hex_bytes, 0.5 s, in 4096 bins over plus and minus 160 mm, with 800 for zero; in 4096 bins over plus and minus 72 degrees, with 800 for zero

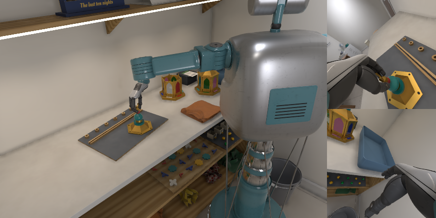R 662 591 1333, 0 100 0, -8 0 100, 96, tips 15 -12 123, 21 106 124, 4 106 125. L -173 603 1075, 0 100 0, 49 0 87, 23, tips 15 -28 125, 21 -66 125, 4 -65 125. Base. Camera 733, -3 50 87, 100 6 0

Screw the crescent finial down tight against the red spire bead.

800800800800800800000800800800800800800800800800800800800800800800E817FF78C8008008518017FF868801800800800
